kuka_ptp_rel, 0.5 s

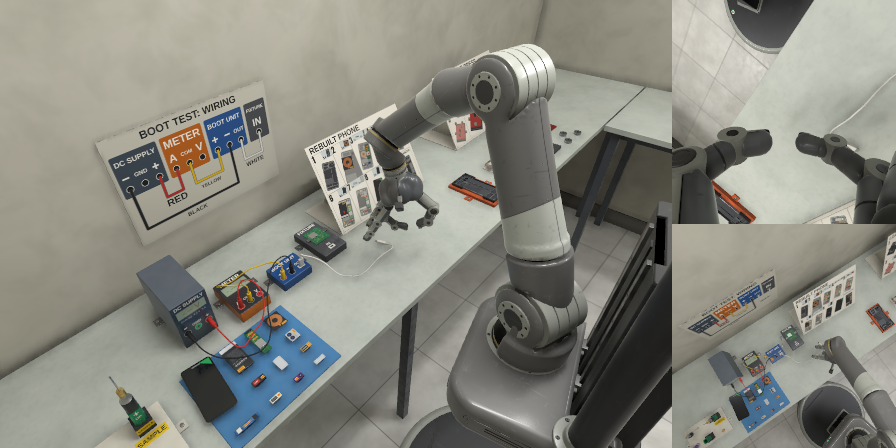R joints 31 19 2 113 -34 72 -61, 406 -261 961, -27 -9 -96, 90 33 -29, 22, tips 0 -24 158, 30 125 157, 0 22 160, -30 124 157. Torso joints 718. Base. Camera 84 592 1721, 43 -64 -63, -85 -52 -6

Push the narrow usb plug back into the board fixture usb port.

PTP_REL {A1 6.41, A2 2.84, A3 3.66, A4 -3.30, A5 6.51, A6 -2.81, A7 -22.98}
GRIP(22.0)
